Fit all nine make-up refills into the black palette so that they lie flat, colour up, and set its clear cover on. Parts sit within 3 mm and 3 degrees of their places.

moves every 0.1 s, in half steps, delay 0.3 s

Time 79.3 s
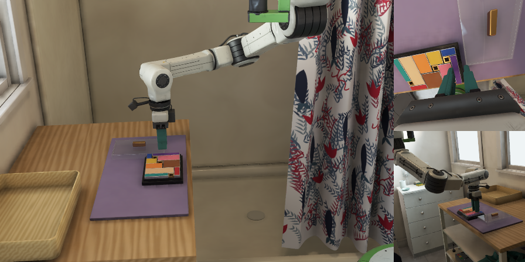C523 R460680657500600500497500600023e531614699

R431506560
R450506544500502502500
R473506524
hold
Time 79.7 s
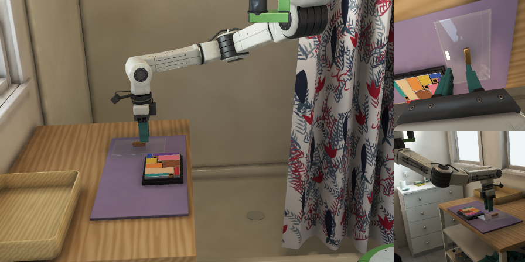C523 R444680671501600500498500600032e522609696

R498500502
hold
hold
R504506499
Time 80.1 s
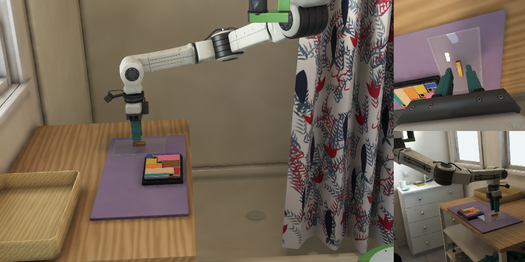C523 R441681674500600500499500600032e520609695

R508512500500498500500
R508516500
R504518499
R500522500
R500524500
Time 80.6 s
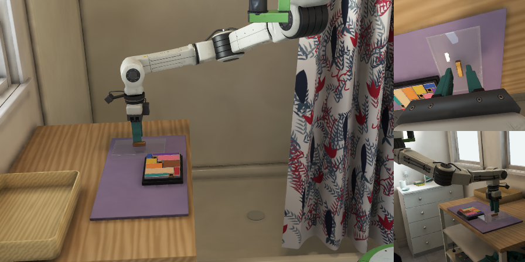C523 R442682674500600500498500600032e521610695

R500516500
hold
hold
R502498500500500500494
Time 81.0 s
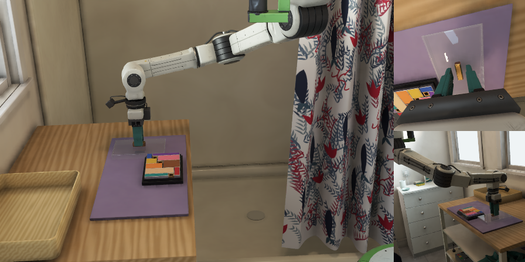C523 R442687674500600500498500600032e520612694

hold
hold
hold
R500500500500500500494
hold
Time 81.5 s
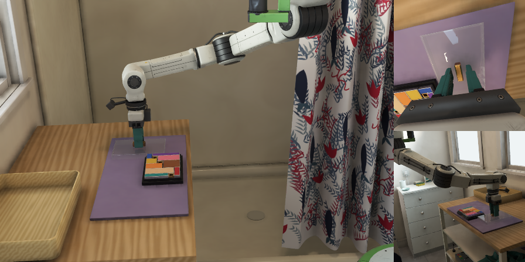C523 R442687674500600500498500600026e520612694

R500500498500500500494
hold
R500498500500500500495
Re502506498
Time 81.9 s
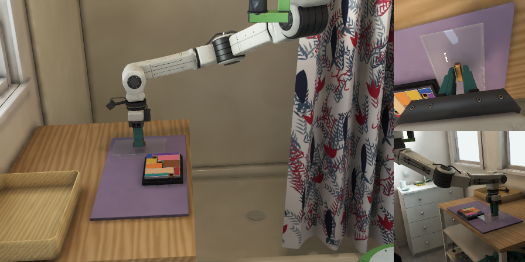C523 R442687674500600500498500600014e520612694

R500498500500500500495
hold
hold
R500466500
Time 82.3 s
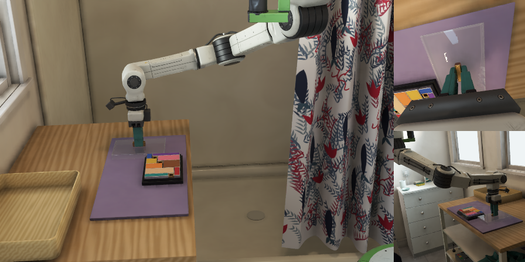C523 R442687674500600500498500600014e521613694

R502436500500502500500
R506438490500514500500
R513460477500528500500
R521480463500544500500
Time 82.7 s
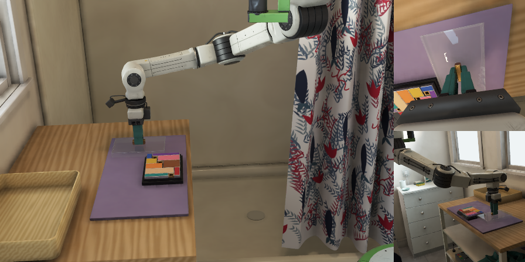C523 R442681674500600500499500600014e521610695

R527488453500554500500
R533496444500560498500
R534496441500562498500e512532491
R534498439500564500500
